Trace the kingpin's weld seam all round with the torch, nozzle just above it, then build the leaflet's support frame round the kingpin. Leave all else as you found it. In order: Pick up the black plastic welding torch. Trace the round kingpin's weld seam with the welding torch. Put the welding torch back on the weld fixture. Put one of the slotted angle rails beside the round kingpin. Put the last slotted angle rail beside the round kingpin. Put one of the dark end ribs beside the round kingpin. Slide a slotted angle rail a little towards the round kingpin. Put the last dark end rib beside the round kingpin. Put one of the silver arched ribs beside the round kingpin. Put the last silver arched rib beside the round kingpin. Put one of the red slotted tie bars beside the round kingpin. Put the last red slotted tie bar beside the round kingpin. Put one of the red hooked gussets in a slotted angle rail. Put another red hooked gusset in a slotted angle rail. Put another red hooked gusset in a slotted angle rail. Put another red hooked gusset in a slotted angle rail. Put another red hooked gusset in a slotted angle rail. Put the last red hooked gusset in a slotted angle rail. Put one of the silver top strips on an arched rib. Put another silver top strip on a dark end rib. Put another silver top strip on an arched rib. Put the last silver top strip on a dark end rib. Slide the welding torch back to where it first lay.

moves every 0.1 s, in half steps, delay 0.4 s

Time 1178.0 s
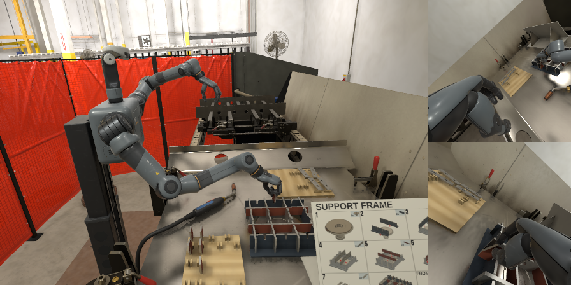C520 R562657482512599501598488483000t523542621i525560624m506544574r487540566e450620452 L494559593500600500402500522045t517484623i526422625m506423625r485422621e393537638

R499512496
R500514497
R500514497500500500500
hold
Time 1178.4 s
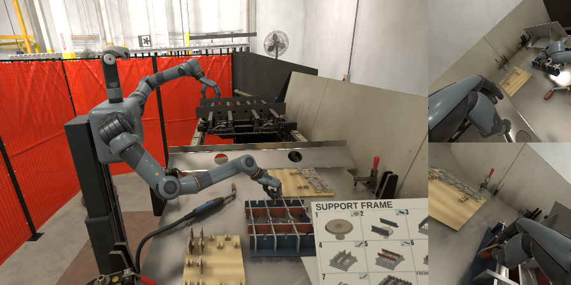C520 R562659482512599503598489483000t523542621i525560624m506544574r487540566e450620452 L494559593500600500402500522045t517484623i526422625m506423625r485422621e393537638

hold
hold
hold
R502504499
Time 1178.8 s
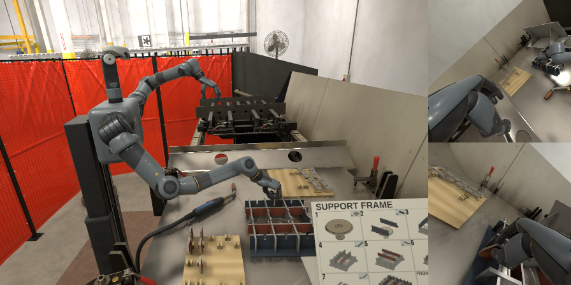C520 R562661482512599503598489483000t523542621i525560624m506544574r487540566e449620452 L494559593500600500402500522045t517484623i526422625m506423625r485422621e393537638

R502508499
R500512500
R500514500
R502510499
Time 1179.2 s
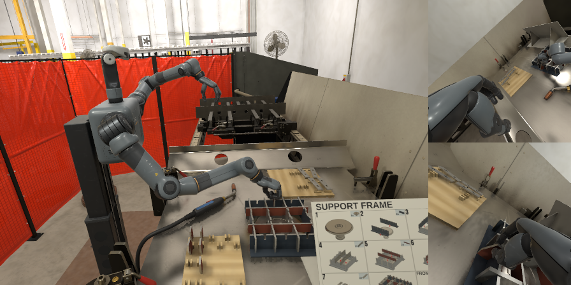C520 R562662482512599503598489483000t523542621i525560624m506544574r487540566e449620452 L494559593500600500402500522045t517484623i526422625m506423625r485422621e393537638

hold
hold
hold
hold
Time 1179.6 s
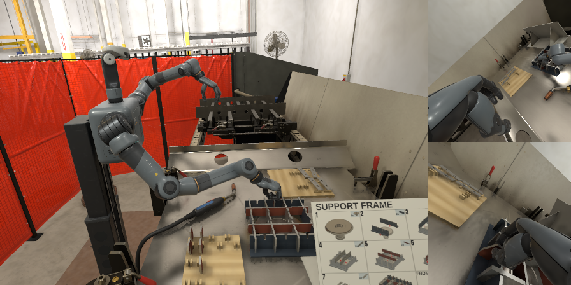C520 R562664482512599503598489483000t523542621i525560624m506544574r487540566e449621453 L494559593500600500402500522045t517484623i526422625m506423625r485422621e393537638

Rt500497501i500501500
Rt500490503i500502500
Rt501490503i500502500
Rt500490502i500502500
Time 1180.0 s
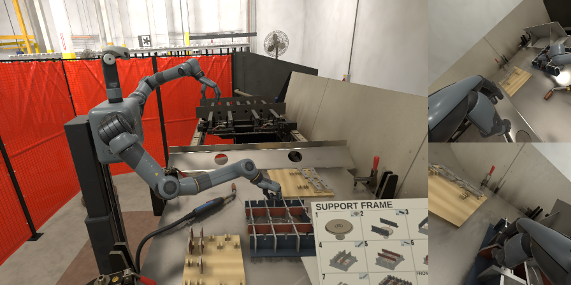C520 R562664482512599503598489483000t523542621i525560624m506544574r487540566e449621453 L494559593500600500402500522045t517484623i526422625m506423625r485422621e393537638

Rt499495501
Rt499499500i500500501
Rt499502500i500498500
Ri500499500
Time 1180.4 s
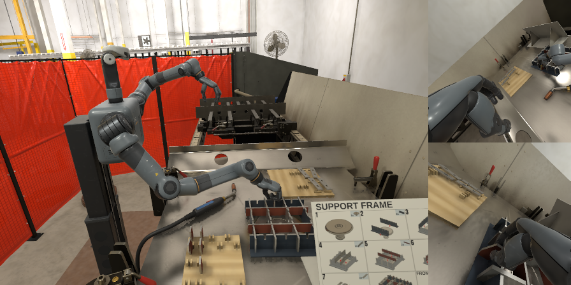C520 R562664482512599503598489483001t523535624i525562624m506544574r487540566e449621453 L494559593500600500402500522045t517484623i526422625m506423625r485422621e393537638

hold
hold
R499484498
R499466498i500499501e504496489
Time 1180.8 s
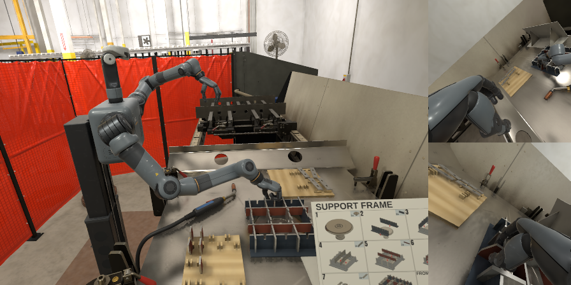C520 R562664482512599503598489483005t523531624i525562624m506544574r487540566e449621453 L494559593500600500402500522045t517484623i526422625m506423625r485422621e393537638

R499450498e508492488
R497440500e508492491
R490432495
R477436485i500501500
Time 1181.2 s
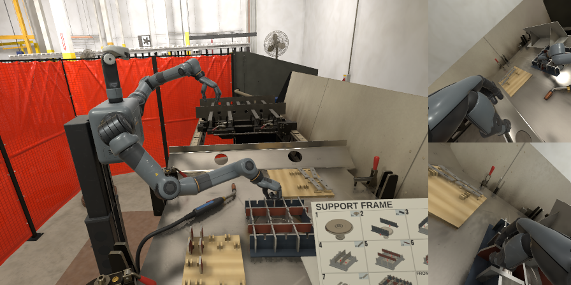C520 R562662482512599503598489483004t522532624i525562624m506544574r487540566e449621453 L494559593500600500402500522045t517484623i526422625m506423625r485422621e393537638

R453458466500498503500
R429484450498496504500
R416496440498496504500
R412500438500496506500
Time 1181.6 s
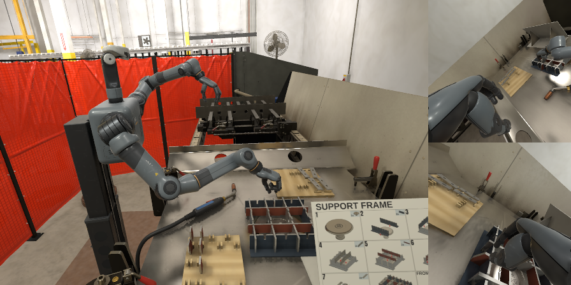C520 R560649481512599503598488483003t522532624i525561625m506544574r487540566e450619450 L494559593500600500402500522045t517484623i526422625m506423625r485422621e393537638

R413500437500496506500
R413502440500496506500e421510446
R414502442498496504500
R414502442498496504500
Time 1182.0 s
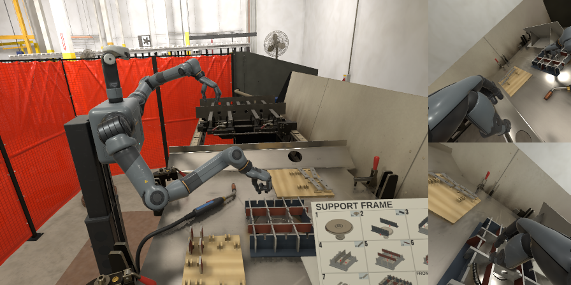C520 R545644471511599502598490486004t522532624i525562625m506544574r487540566e440624441 L494559593500600500402500522045t517484623i526422625m506423625r485422621e393537638

R413502440500496506500
R412500438500496506500
R414500439500496506500
R413500440498496504500
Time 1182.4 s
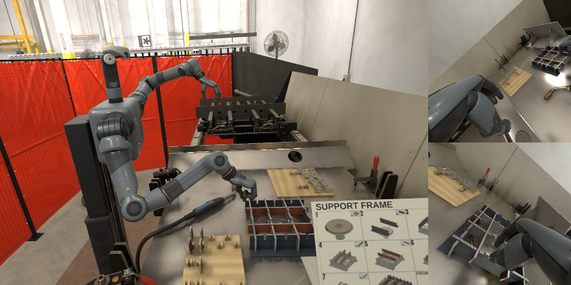C520 R527644458508600501599492489004t522532624i525562625m506544574r487540566e423627430 L494559593500600500402500522045t517484623i526422625m506423625r485422621e393537638

R412502438500496503500
R412500438500496503500
R413500440498496504500
R418500443498496504500
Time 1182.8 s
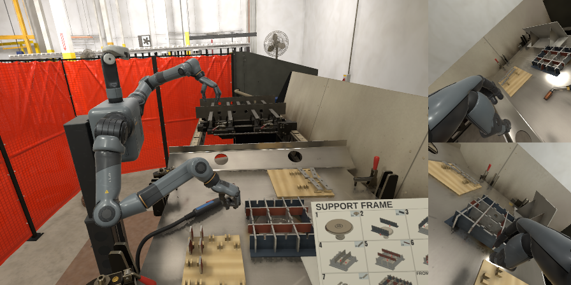C520 R508643445505600500600495492004t522533624i525562625m506544574r487540566e404625422 L494559593500600500402500522045t517484623i526422625m506423625r485422621e393537638

R442500460
R467500476500498503500
R479500484
R480502486500500503500
